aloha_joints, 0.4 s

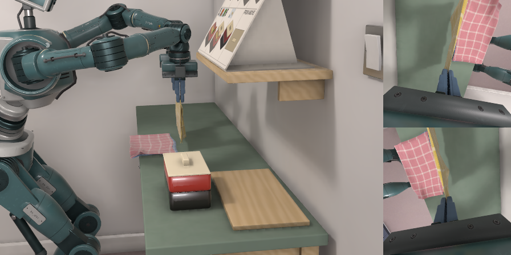R joints 101 43 -92 90 -79 93 -38, 501 -205 979, 0 7 -100, 100 -8 -1, 2. L joints 115 10 -115 72 -57 77 -41, 518 17 980, -1 -7 -100, -100 8 0, 2. Torso joints 331. Base. Camera 278 -1784 1281, 16 96 -24, 99 -17 -2
[2.013, 0.167, -2.011, 1.264, -0.995, 1.342, -0.710, 0.02, 1.770, 0.753, -1.604, 1.577, -1.375, 1.620, -0.659, 0.02, 0.331, 0.000, 0.000, 0.000]

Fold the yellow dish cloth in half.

[2.009, 0.139, -2.009, 1.276, -0.998, 1.322, -0.652, 0.00, 1.759, 0.794, -1.603, 1.589, -1.383, 1.618, -0.720, 0.00, 0.331, 0.000, 0.000, 0.000]
